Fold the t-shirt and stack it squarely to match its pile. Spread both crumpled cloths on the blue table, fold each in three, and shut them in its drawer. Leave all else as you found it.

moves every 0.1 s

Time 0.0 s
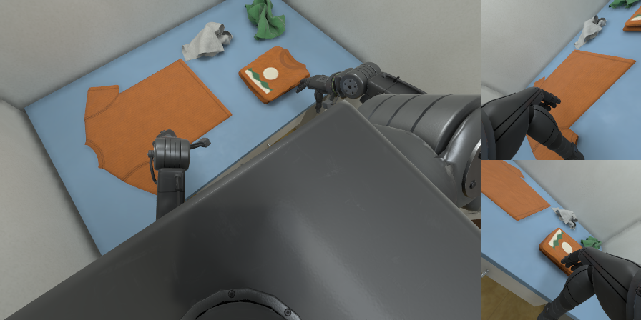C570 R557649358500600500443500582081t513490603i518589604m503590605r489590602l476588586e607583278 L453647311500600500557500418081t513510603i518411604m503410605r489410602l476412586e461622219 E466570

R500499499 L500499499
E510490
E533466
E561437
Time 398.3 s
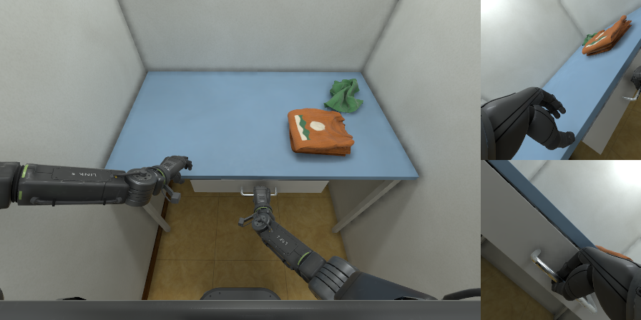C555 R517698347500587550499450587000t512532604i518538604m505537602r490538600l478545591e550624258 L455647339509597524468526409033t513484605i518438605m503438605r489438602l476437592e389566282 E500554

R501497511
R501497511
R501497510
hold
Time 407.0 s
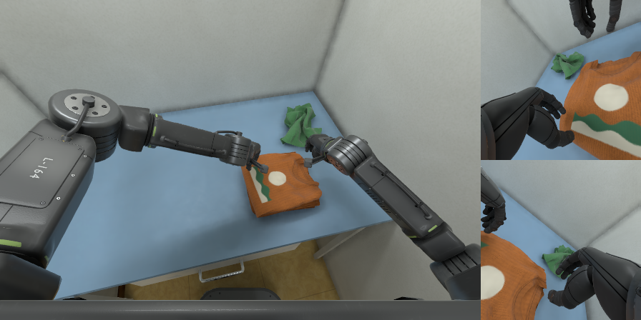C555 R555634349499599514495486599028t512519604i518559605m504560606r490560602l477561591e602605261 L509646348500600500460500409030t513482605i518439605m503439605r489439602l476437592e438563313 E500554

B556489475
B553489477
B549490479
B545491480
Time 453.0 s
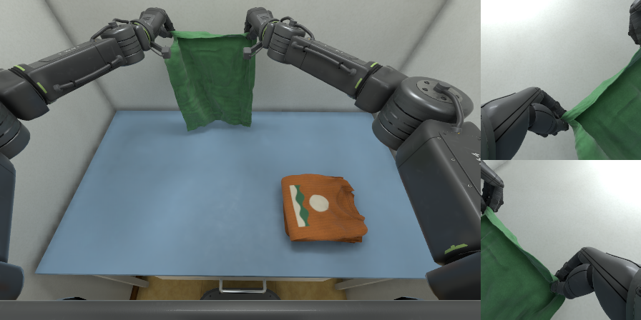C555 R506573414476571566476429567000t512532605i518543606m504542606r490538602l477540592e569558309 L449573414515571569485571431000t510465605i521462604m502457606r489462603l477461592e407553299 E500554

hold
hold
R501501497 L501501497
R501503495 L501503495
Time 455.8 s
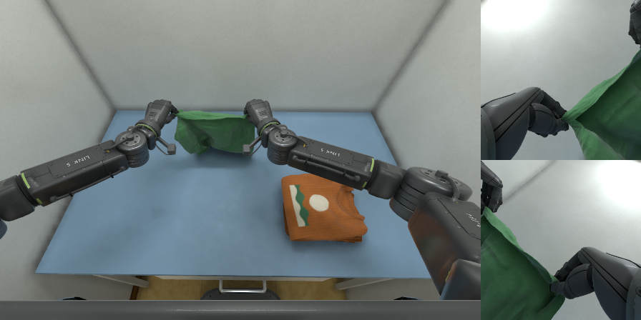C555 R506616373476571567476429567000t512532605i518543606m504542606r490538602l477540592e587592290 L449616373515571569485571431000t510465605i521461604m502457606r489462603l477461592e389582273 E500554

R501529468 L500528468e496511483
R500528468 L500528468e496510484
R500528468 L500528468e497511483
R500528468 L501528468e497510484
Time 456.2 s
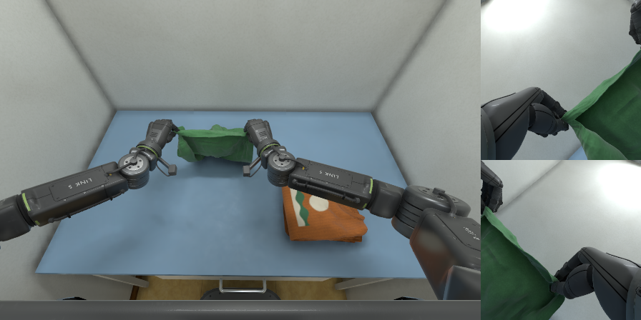C555 R506624364476571566476429567000t512532605i518543606m504542606r490538602l477540592e589598284 L449624364515571569485571431000t510465605i521461604m502457606r489462603l477461592e388586267 E500554

R501528467 L501527467e498509484
R501527467 L500527467
R501526467 L501526467
R501526467 L500526467
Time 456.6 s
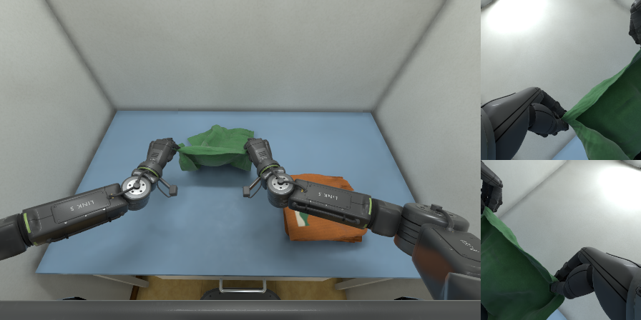C555 R506633354476571566476429567000t512532605i518543606m504542606r490538602l477540592e590603278 L449633354515571569485571431000t510465605i521461604m502457606r489462603l477461592e387589261 E500554

R500525466e502512483 L501525467
R500525466e502511484 L500525466
R500524466 L500524466
R500524466 L500524466
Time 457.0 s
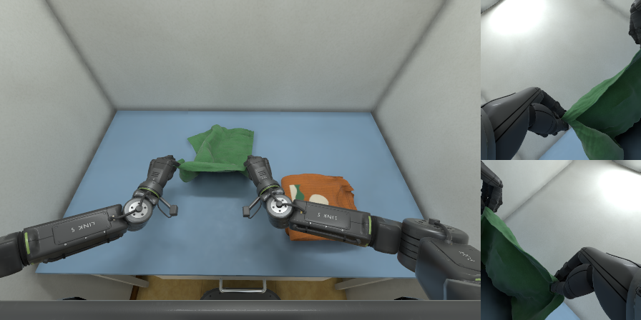C555 R506642342476571567476429566000t512532605i518543606m504542606r490538602l477540592e590607272 L449642342515571569485571431000t510465605i521461604m502457606r489462603l477461592e386591256 E500554

R501523466 L500523466
R501522465 L501522465
R501522465 L501521465e500505489
R500521465 L501521464e500504490
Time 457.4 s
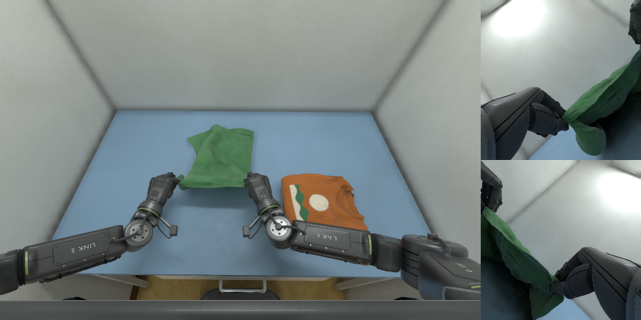C555 R506650332476571566476429567000t512532605i518543606m504542606r490538602l477540592e591610266 L449650332515571569485571431000t510465605i521461604m502457606r489462603l477461592e386593252 E500554

R500520464 L500520464
R500519464499500499500e500506485 L500520464499500501500
R500519463498499499500 L500519463498500501500
R500518463497500499500 L500518463497500501500
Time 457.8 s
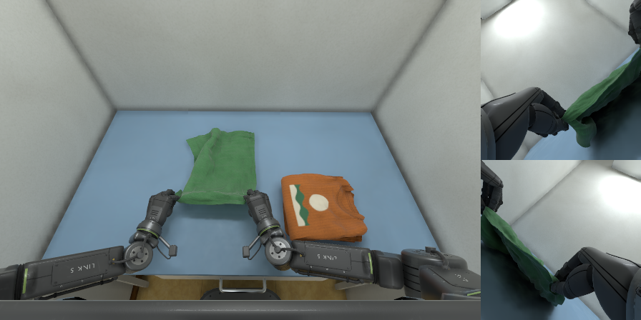C555 R506656320476571566476430567000t512532605i518543606m504542606r490538602l477540592e590613260 L449656320514571569485570430000t510465605i521461604m502457606r489462603l477461592e386595248 E500554

R501517463 L500517464
R501515465498500499500 L501516465497500500500
R500514466498500499500 L500514467
R500513468498500499500 L501513468498500501500
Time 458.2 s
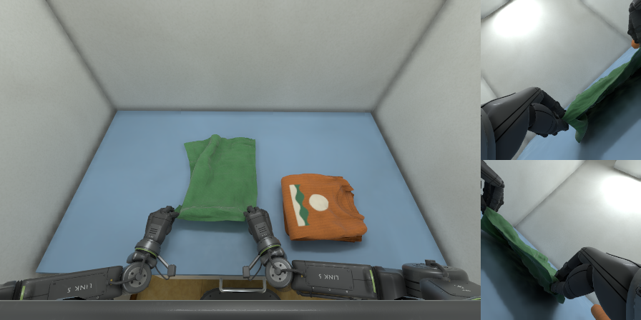C555 R506662309477573564475432569000t512532605i518543606m504542606r490538602l477540592e590615255 L449662309514573567485568428000t510465605i521461604m502457606r489462603l477461592e386596244 E500554

R500512470498500500500e499504489 L500511470498500501500
R501511472498500500500 L501510472
R501510474 L500509474498500500500
R500508476498500499500 L501509476
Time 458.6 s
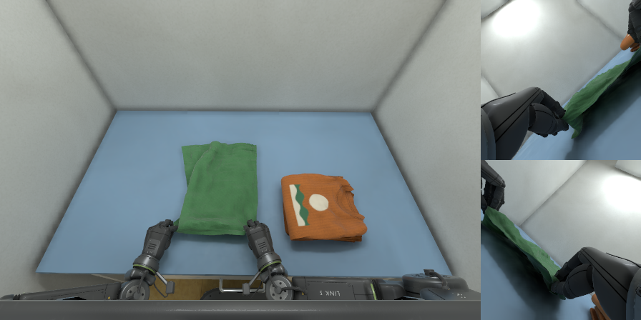C555 R506665301477575562475433570000t512532605i518543606m504542606r490538602l477540592e590616251 L449665301514575565484567427000t510465605i521461604m502457606r489462603l477461592e386597241 E500554

R500507479 L500507478498500500500
R500506480 L501506480
R501505483 L500505483
R501505485499500500500 L501505485499500501500
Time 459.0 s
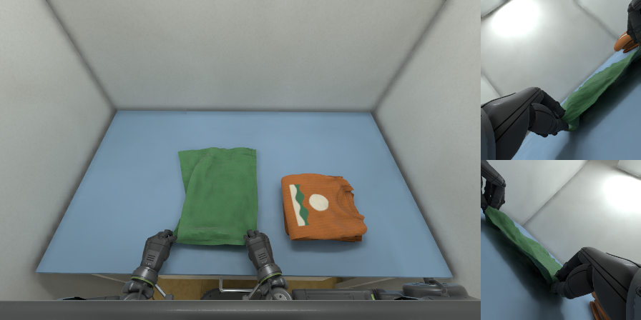C555 R506668294478576561474435571000t512532605i518543606m504542606r490538602l477540592e590617248 L449668294514576564484565426000t510465605i521461604m502457606r489462603l477461592e387597239 E500554

R501504488 L500504488
R500503490 L500503490
L500502493
R500501496
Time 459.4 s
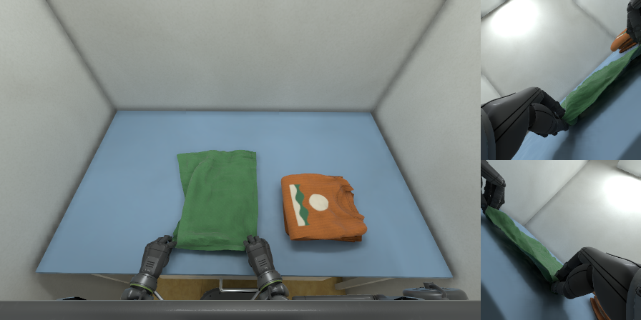C555 R506669290478576561475435572000t512532605i518543606m504542606r490538602l477540592e590617246 L449669290513576563484565425000t510465605i521461604m502457606r489462603l477461592e387597238 E500554

L501500498
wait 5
R501500500
hold
hold
Lt504485494i496505497m501504497r500498500l499497500
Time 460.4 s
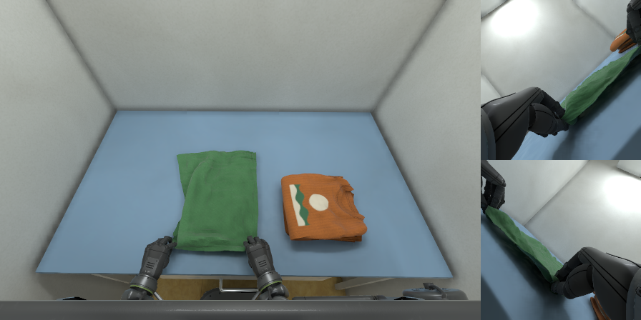C555 R506669290478576561474435572000t512532605i518543606m504542606r490538602l477540592e590617246 L449669290513576563484565425000t510465605i521461604m502457606r489462603l477461592e387598237 E500554

Lt503497498i497496501m501496499r499491501l498492501
Lt502511499i497485501m501487500r499482501l498485501
Lt503516500i499483501m501490500r500484500l500480500
Lt503518500i498484500m501487499r501490499l501486499
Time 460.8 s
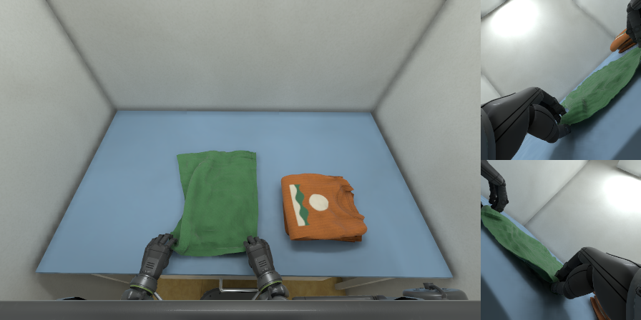C555 R506669290478576561474435572000t512532605i518543606m504542606r490538602l477540592e590617246 L449669290513576563484564425010t512471604i518450605m503448606r488448603l475447593e387598237 E500554

Lt501510500i499491499m500493499r501493499l501493499
Lt500503500i499497500m500496500l501498499
hold
hold
Lt499502501
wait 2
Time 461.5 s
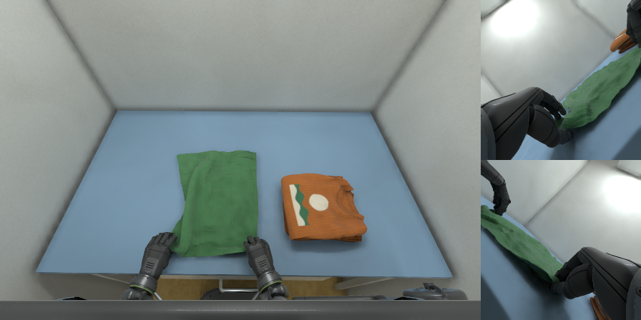C555 R506669290478576561474435572000t512532605i518543606m504542606r490538602l477540592e590617246 L449669290513576563484564425026t513479604i517441606m504441605r489441602l477440592e387597238 E500554

hold
Lt499503500
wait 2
L500500499
L499500497t499503500
L498500494
L497500492t499504500
L497500490
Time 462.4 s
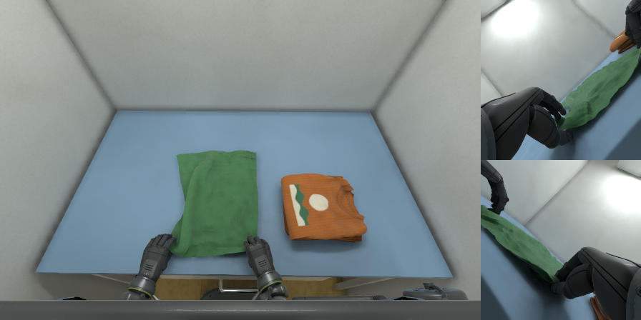C555 R506669290478576561474435572000t512532605i518543606m504542606r490538602l477540592e590617246 L448669288513576563484565425026t512480604i517441606m504441605r489441602l477440592e387597237 E500554

L496499489
L496499487
L495499487t500503501
L494499488
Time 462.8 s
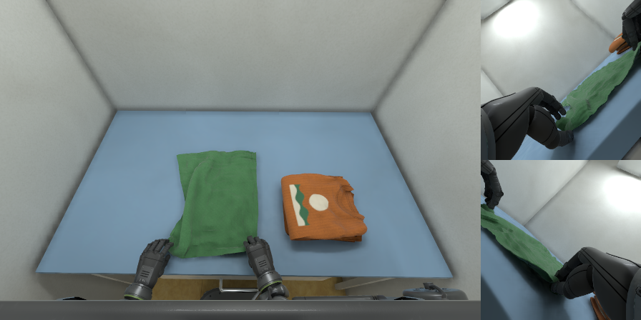C555 R506669290478576561474435572000t512532605i518543606m504542606r490538602l477540592e590617246 L446669284513576563484564425027t512481604i517441606m504441605r489441602l477440592e386596236 E500554

L494498489
L494498492500501500500
L494498495499502500500
L493496498495506502500
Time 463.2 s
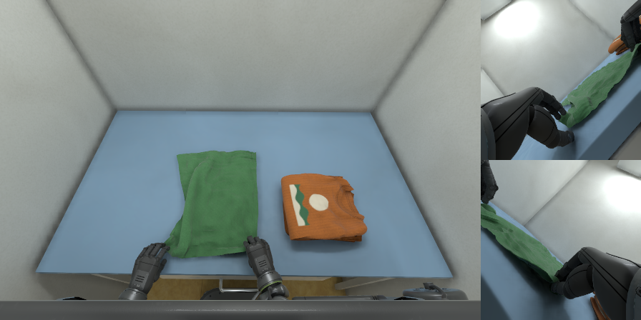C555 R506669290478576561474435572000t512532605i518543606m504542606r490538602l477540592e590617246 L444668282514577562483564425029t512482605i517441606m504441605r489441602l477440592e385594235 E500554

L493495500492510504500t500499500
L493493501489513506500t501498500
L493492502488515507500
L493491502487515507500
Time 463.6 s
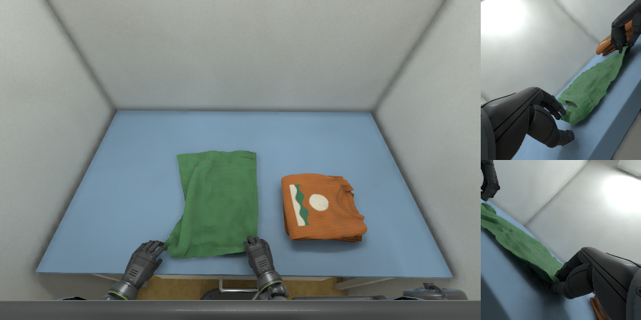C555 R506669290478576561474435572000t512532605i518543606m504542606r490538602l477540592e590617246 L442667282517585551468553422027t513481605i517441606m504441605r489441602l477440592e380586237 E500554

L493489502488515507500
L493488503488515507500
L492486503488515507500
L492485505487515507500
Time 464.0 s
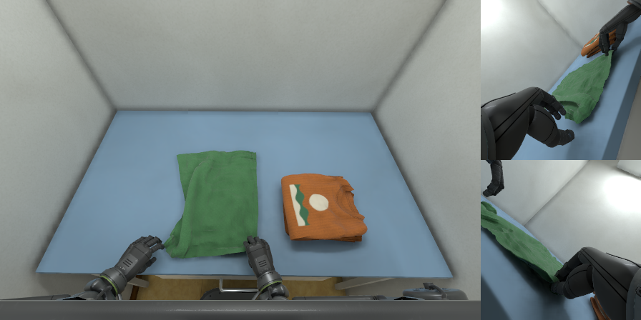C555 R506669290478576561474435572000t512532605i518543606m504542606r490538602l477540592e590617246 L440663283517592536452539422027t513481605i517441606m504441605r489441602l477440592e375576238 E500554

L493484505487515506500
L494485506488514506500
L495486505489513505500
L495488505491511505500
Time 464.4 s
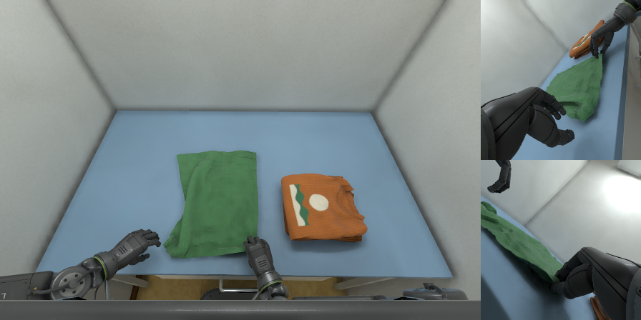C555 R506669290478576561474435572000t512532605i518543606m504542606r490538602l477540592e590617246 L437659284515597521438525426027t513481605i517441606m504441605r489441602l477440592e373566239 E500554

L496489504493509504500
L497491504495507503500
L499492503496506502500
hold
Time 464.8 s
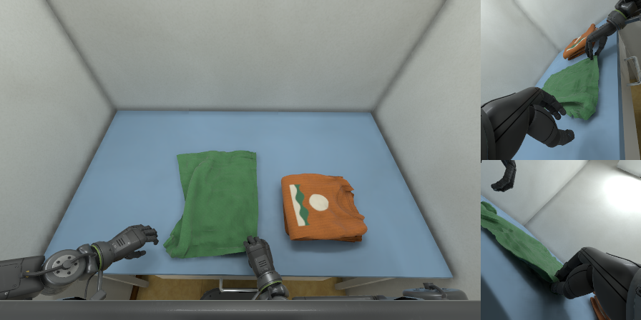C555 R506669290478576561474435572000t512532605i518543606m504542606r490538602l477540592e590617246 L436656285513598513431518430027t513481605i517441606m504441605r489441602l477440592e372562239 E500554

hold
hold
hold
hold
L501499500499499500500t500504500i500495500m500495500r500495500l500495500
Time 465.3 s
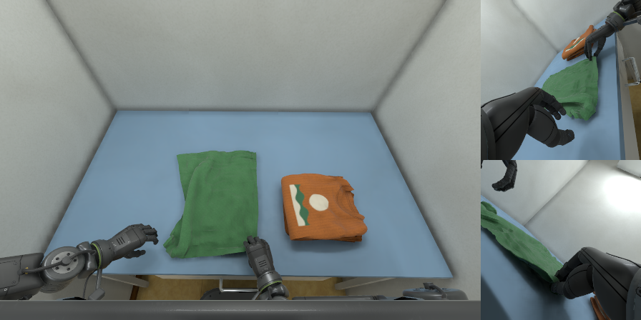C555 R506669290478576561474435572000t512532605i518543606m504542606r490538602l477540592e590617246 L436656285513598513430518431027t513481605i517441606m504441605r489441602l477439592e372561239 E500554

L501499500499498501500t500507500i500492500m500492500r500492500l500492500
L502499500499497501500l500493500
L503500501499496502500l500496500
L504500501498495502500
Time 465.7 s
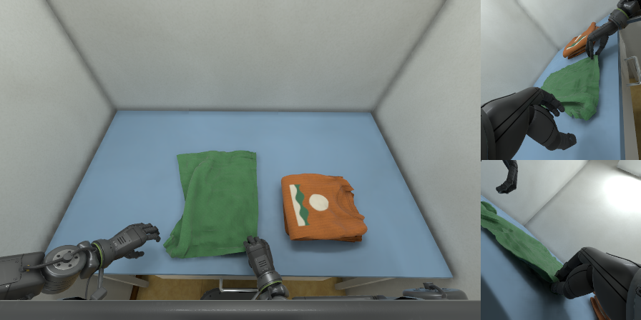C555 R506669290478576561474435572000t512532605i518543606m504542606r490538602l477540592e590617246 L436656286511599512432516428041t513487605i517434606m503433606r489433602l477432592e372561239 E500554

L505500502497494502500
L506500502497493502500
L506500502497493502500
L506501502497493503500
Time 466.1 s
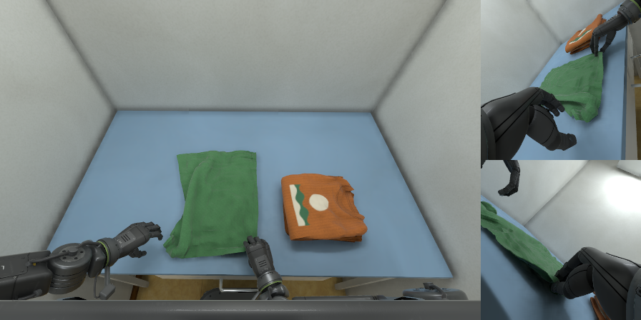C555 R506669290478576561474435572000t512532605i518543606m504542606r490538602l477540592e590617246 L438656287508599509438512423042t513487605i517433606m503433606r489433602l477431592e372563240 E500554

L506501502497493503500
L507502502497493503500
L507502503497492503500
L507502504497492503500
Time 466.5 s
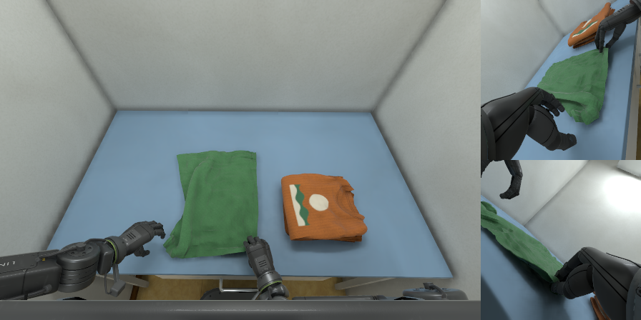C555 R506669290478576561474435572000t512532605i518543606m504542606r490538602l477540592e590617246 L439657288504600506444507417042t513487605i517433606m503433606r489433602l477431592e373566242 E500554

L508502503497493502500
L508504503497494502500
L508507503
L507510503
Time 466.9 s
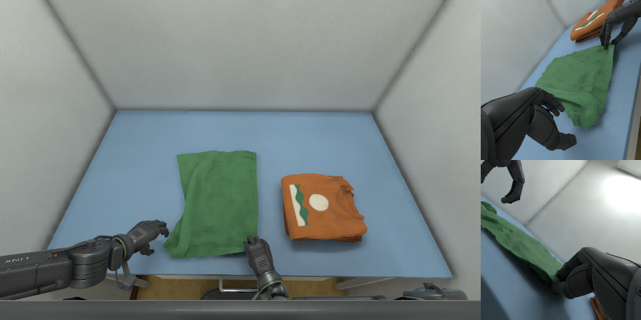C555 R506669290478576561474435572000t512532605i518543606m504542606r490538602l477540592e590617246 L442659289502600503449504414042t513487605i517433606m503433606r489433602l477431592e374569244 E500554

L506512503500499501500
L505511502
L504509502
L503506501
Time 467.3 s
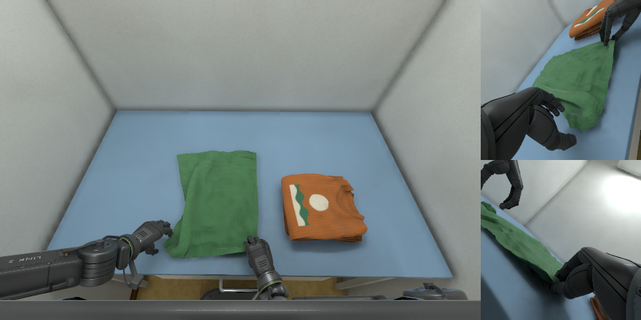C555 R506669290478576561474435572000t512532605i518543606m504542606r490538602l477540592e590617246 L443662290501600503450503414042t513487605i517433606m503433606r489433602l477431592e375573245 E500554

L502503500
hold
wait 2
L501502499
L502505499
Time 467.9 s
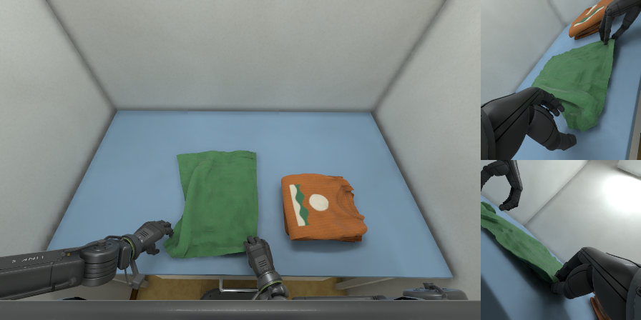C555 R506669290478576561474435572000t512532605i518543606m504542606r490538602l477540592e590617246 L443663290501600503450503414042t513487605i517433606m503433606r489433602l477431592e375574246 E500554

L502510498
L503512498
L503514498
L503515498
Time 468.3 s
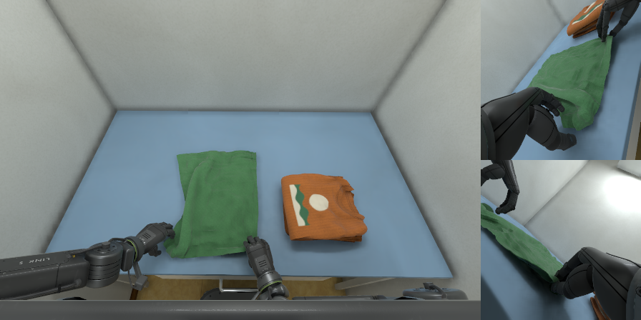C555 R506669290478576561474435572000t512532605i518543606m504542606r490538602l477540592e590617246 L444667290501600503450503414042t513487605i517433606m503433606r489433602l477431592e377577246 E500554

L502513498
L502511498
hold
L501503499
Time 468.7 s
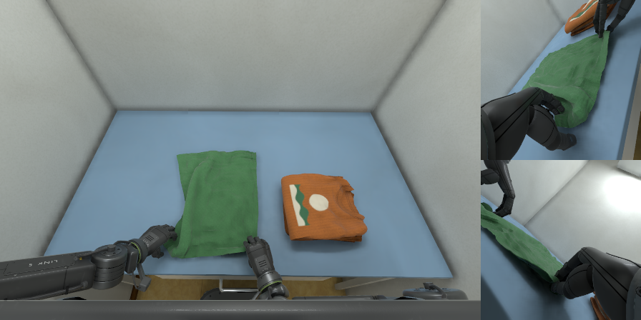C555 R506669290478576561474435572000t512532605i518543606m504542606r490538602l477540592e590617246 L444671289501600503450503414042t513487605i517433606m503433606r489433602l477431592e378580247 E500554

hold
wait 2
L501500499
L501501499
L501502499
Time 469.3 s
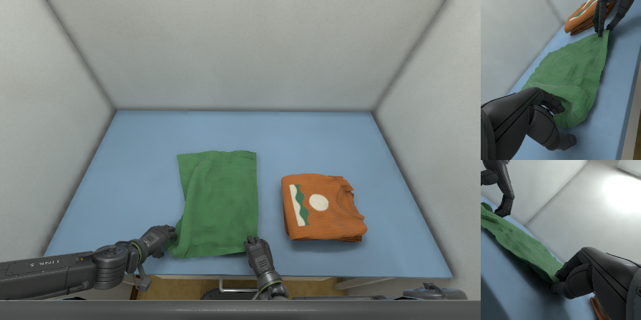C555 R506669290478576561474435572000t512532605i518543606m504542606r490538602l477540592e590617246 L444671289501600503450503414042t513487605i517433606m503433606r489433602l477431592e378580247 E500554

L501503499
L501503499
L500504499
hold
L500503499
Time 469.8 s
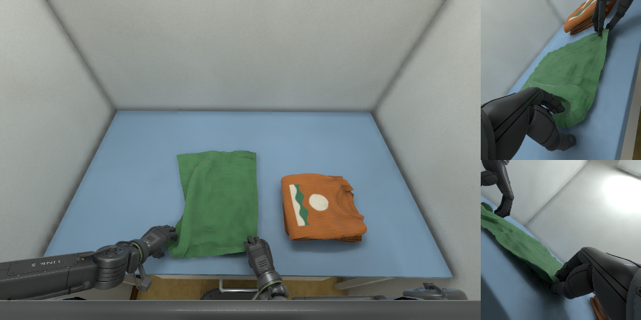C555 R506669290478576561474435572000t512532605i518543606m504542606r490538602l477540592e589617246 L444672289501600503450503414042t512487605i517433606m503433606r489433602l477431592e378581247 E500554

Lt500501500
hold
hold
L500502500t500495500i500505500m500505500r500505500l500505500
hold
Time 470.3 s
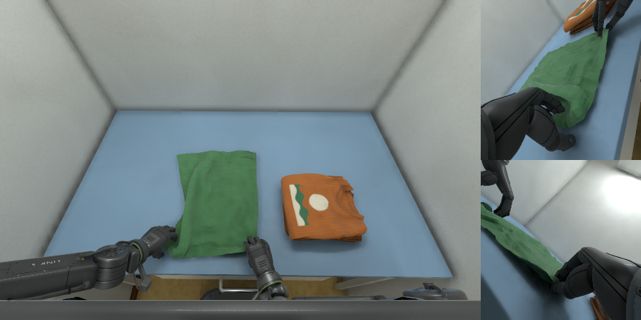C555 R506669290478576561474435572000t512532605i518543606m504542606r490538602l477540592e589617246 L444672289501600502450503414041t512487605i517434606m503434605r489434602l477432592e378581247 E500554

Li500506500m500505500r500505500l500505500
R500500500 Lt500495500i500506500m500505500r500505500l500505500
Li500506500m500505500r500505500l500505500
Lt500495500i500506500m500505500r500505500l500505500
